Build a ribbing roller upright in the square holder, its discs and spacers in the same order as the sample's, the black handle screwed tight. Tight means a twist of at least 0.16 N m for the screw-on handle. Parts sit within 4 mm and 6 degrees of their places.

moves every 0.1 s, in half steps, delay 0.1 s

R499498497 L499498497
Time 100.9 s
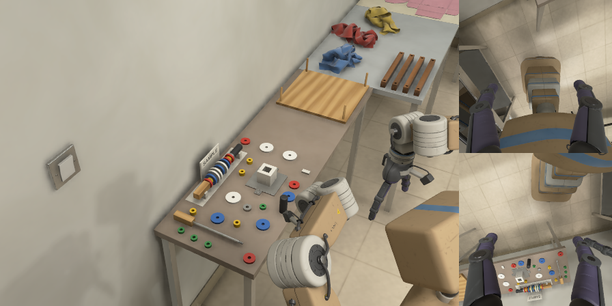C541 R597738468500600500425500434126t500426646i500574647e652677461 L542764438500600500575500566126t500575646i500426647e525690384

R502492497 L499492497
R502480497e498484499 L502480497e501486503
R500466496e497466501 L502466497e501470503
R500454496e497456498 L502454497e502458501
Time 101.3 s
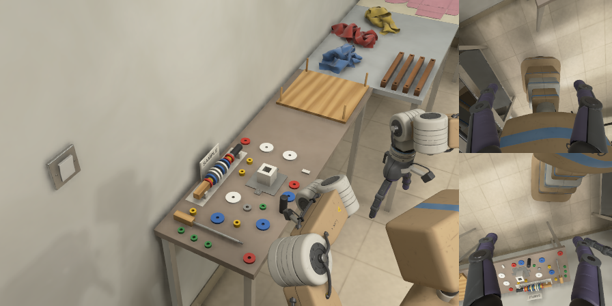C541 R597735468500600500425500434126t500426646i500574647e652676460 L542761438500600500575500566126t500575646i500426647e526689383

R501444498e494452487 L499444497e507456500
R501442498e491452485 L499442497e510454499
R499452497e494456494 L500452496e506458501
R499458497e496460500 L501458498e501462503
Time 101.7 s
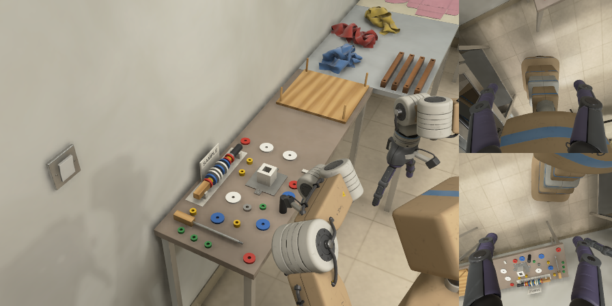C541 R597724468500600500425500434126t500426646i500574647e652666458 L542750437500600500575500566126t500575646i500426647e527679383

R499458497e497460501 L501458498e501462503
R499456497e496460500 L501456498e502460501
R502456497e496460502 L499458497e502460501
R502466497e500462512 L499466497e495466504
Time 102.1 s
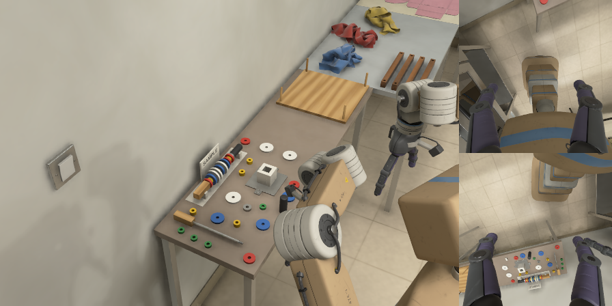C541 R597715468500600500425500434126t500426646i500574647e651657458 L542741438500600500575500566126t500575646i500426647e528670383

R499482497e500476514 L499482497e492480505
hold
hold
L502496497
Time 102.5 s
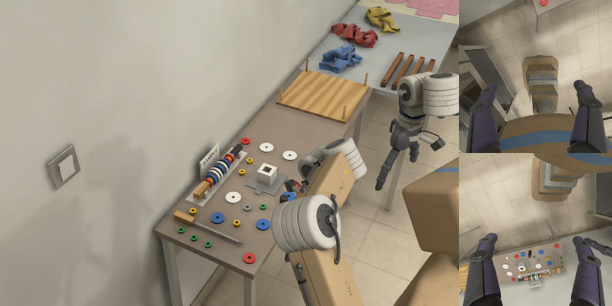C541 R597712468500600500425500434126t500426646i500574647e652651460 L542738438500600500575500566126t500575646i500426647e527665384

hold
hold
B501498501
B505491502
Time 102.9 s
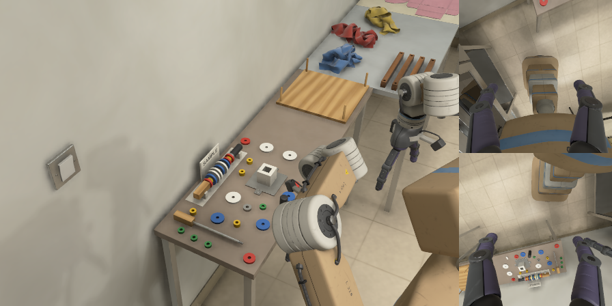C541 R597712468500600500425500434126t500426646i500574647e652651459 L542738438500600500575500566126t500575646i500426647e527665384

B509482504
B514474506
B518466508
B522459510
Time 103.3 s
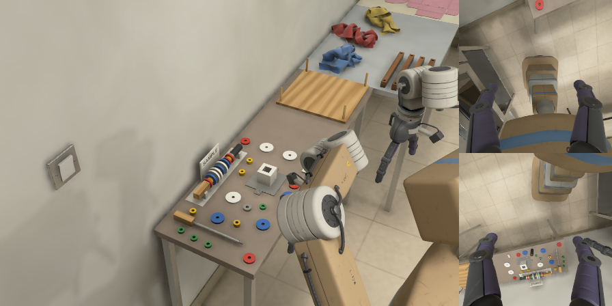C541 R599712477500600500426500433126t500426646i500574647e654651467 L544738446500600500574500567126t500575646i500426647e530665390

B526452511
B529447512
B531442514
B533439515
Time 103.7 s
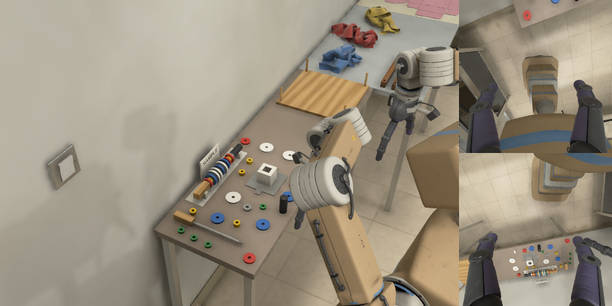C541 R604712499500600500428500431126t500426646i500574647e658651489 L550738466500600500572500569126t500575646i500426647e537665408

B533438515
B533439514
B532440514
B530443513
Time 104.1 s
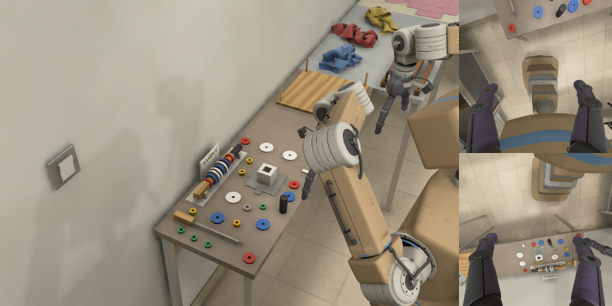C541 R609712527500600500431500428126t500426646i500574647e664651520 L557738492500600500569500572126t500575646i500426647e546665433

B529447513
B526453511
B522458510
B517467508
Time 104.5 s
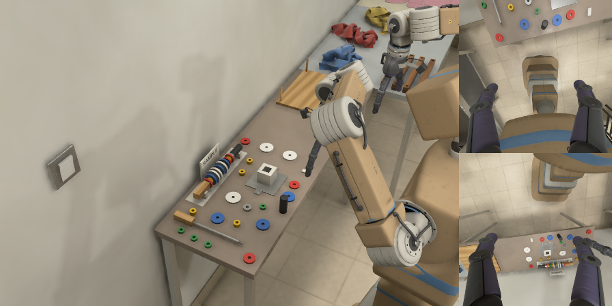C541 R613712551500600500434500425126t500426646i500574647e668651546 L562738513500600500566500575126t500575646i500426647e553665455

B514474506
B510483504
B504492502
B504497502
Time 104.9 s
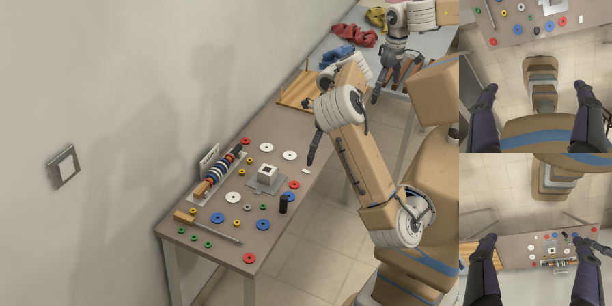C541 R614712561500600500435500424126t500426646i500574647e669651559 L563738523500600500565500576126t500575646i500426647e556665466

B508496503
B515493506
B522490509
B529487511
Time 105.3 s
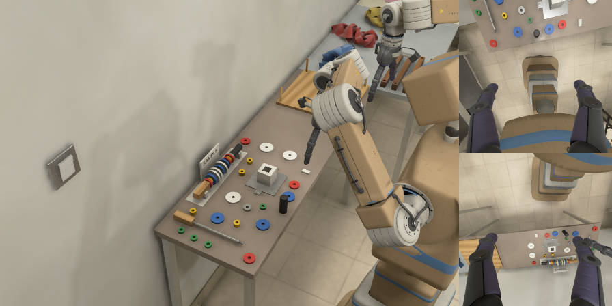C541 R611712564500600500436500423126t500426646i500574647e667651564 L561738526500600500564500577126t500575646i500426647e555665470

B535484513
B539482516
B543481517
B545480518
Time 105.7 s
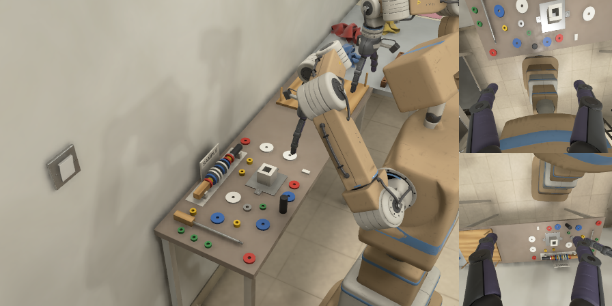C541 R600712579500600500439500421126t500426646i500574647e657651579 L551738538500600500561500579126t500575646i500426647e549665481

B546479518
B546478518
B545479518
B543481517
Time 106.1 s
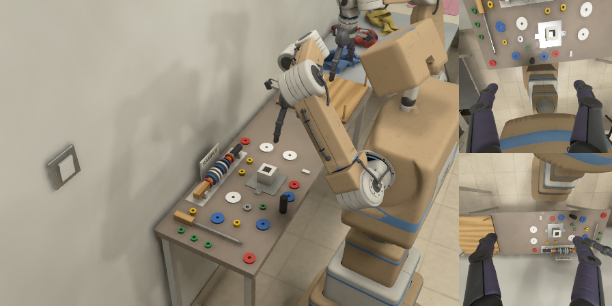C541 R585712596500600500444500417126t500426646i500574647e642651599 L539738553500600500557500582126t500575646i500426647e540665495

B538483515
B534484513
B527487511
B520490508
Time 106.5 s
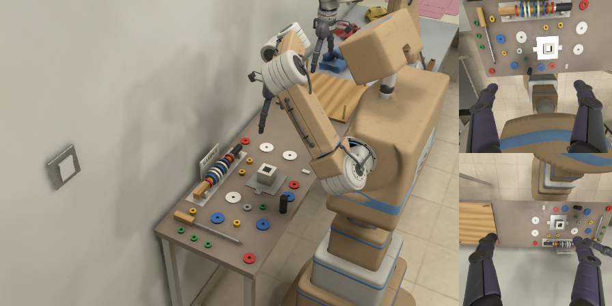C541 R573712610500600500447500415126t500426646i500574647e629651615 L529738564500600500553500585126t500575646i500426647e531665507

B514494505
B507497503
hold
hold
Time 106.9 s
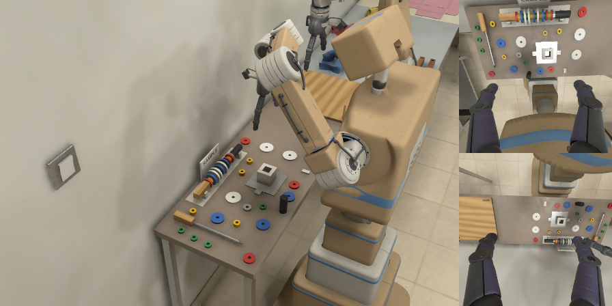C541 R569712613500600500448500414126t500426646i500574647e624651621 L525738568500600500552500586126t500575646i500426647e528665511

hold
hold
hold
hold
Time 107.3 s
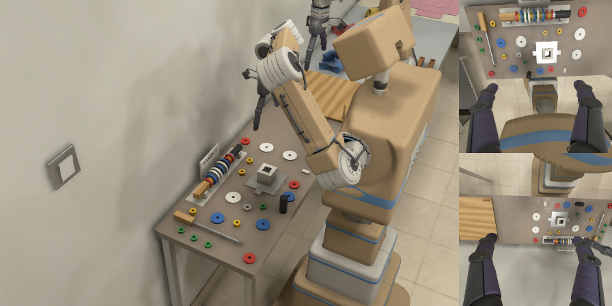C541 R569712613500600500448500414126t500426646i500574647e624651622 L525738567500600500552500586126t500575646i500426647e528665511

hold
hold
hold
hold
hold
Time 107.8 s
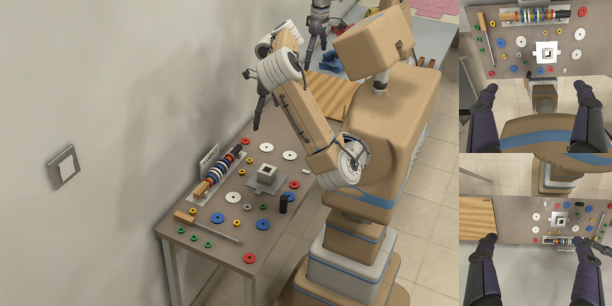C541 R569712613500600500448500414126t500426646i500574647e624651622 L525738567500600500552500586126t500575646i500426647e528665511

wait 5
R487524506501496502500t500503500i500497500e490508516 L481516487504500505500t500497500i500504500e486500483
R469554516501492502500t500512500i500488500e477518535 L460538474505500509500t500488500i500512500e467504467
R451580523503488503500e460530549 L439556462507500512500t500488500i500512500
R442596528501484504500t500510499i500489499e449540554 L429568456510500515500t500490500i500511500
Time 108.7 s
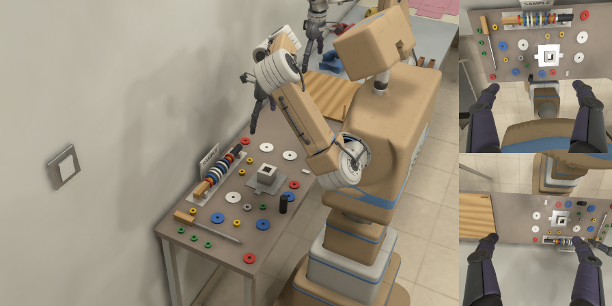C541 R566718615500600500451500413122t500430647i500569647e621653625 L521742565497600501552500586122t500570646i500431647e525665508

R441604529502482506500t500507500i500490500e440550553 L423574452511500517500t500493500i500511500
R441604529502484506500t500506500i500489500 L423572452511502519500t500495500i500511500
R441606532501484507500t500505500i500488500 L422574451511502519500t500495500i500511500e442546452
R441606532501482507500t500506500i500489499 L422572451511500519500t500494500i500511500
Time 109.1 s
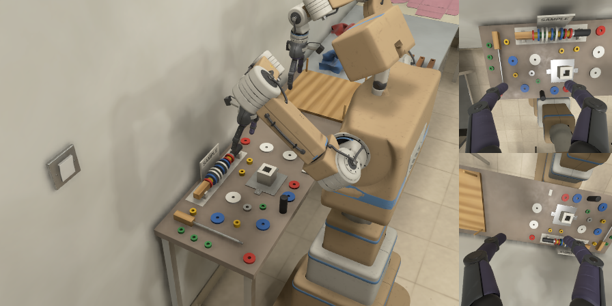C541 R553740622498600501461500408096t500442646i500555647e609663635 L504758556485598509552500585095t500558646i500446647e512672497

R441606532504482507500t500507500i500489494 L422574451511500519500t500493500i500511500
R441606532504484507500t500508500i500488489 L423574452511500519500t500492500i500511500
R439606533502484509500t500508499i500488485 L422574451511500519500t500492500i500512500
R441604532502484509500t500508496i500496493e440584516 L423572452511500519500t500492500i500512500
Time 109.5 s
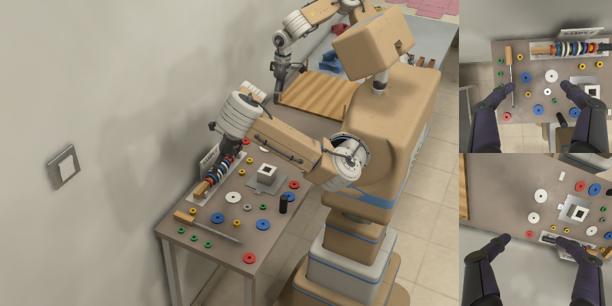C541 R539763629494600502473500404072t500450646i500539641e596675640 L487774547472595517552500585075t500550646i500459647e501683487

R440606535502482506500t500508492i500496494e442596512 L422574454511502519500t500492500i500511500e461590436
R440608535502482506500t500509490e444602505 L422578454511502519500t500492500i500506500e468602428
R439606533502482509500t500508491e449604496 L430582457511500517500t500489500i500504500e477604433
R442604533502484509500t500503495e453604485 L445578466509500514500t500488500e489588447
